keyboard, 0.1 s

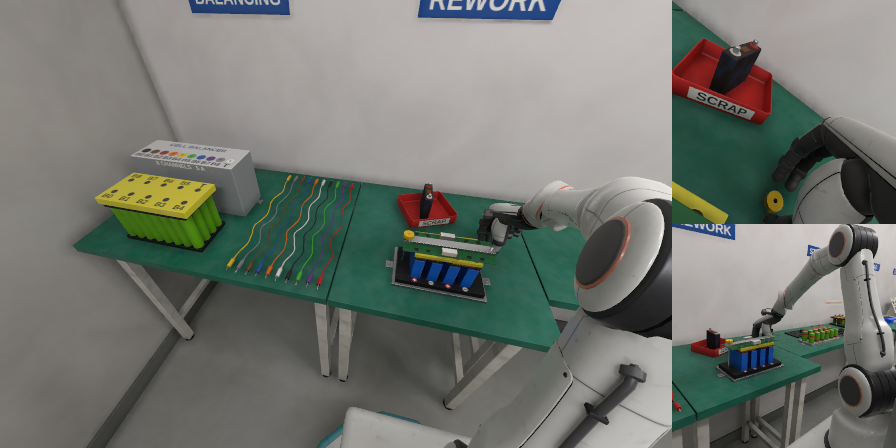R 468 594 561, 0 100 0, 23 0 97, 39, tips 21 36 177, 33 96 178, 9 97 178, -14 57 93, -30 55 85. Base. Camera 626, 0 67 74, 100 0 0

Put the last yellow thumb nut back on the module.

> f1 w1
